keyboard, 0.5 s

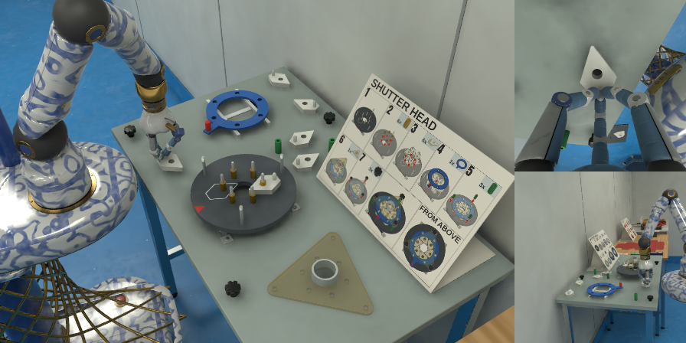R -295 952 1090, -4 100 -2, -96 -4 -28, 5, tips 0 -10 146, 10 5 146, -9 5 146. Base. Camera 994, -3 69 73, 100 4 0

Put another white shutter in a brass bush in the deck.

> d76 r69 s6 e12 x5
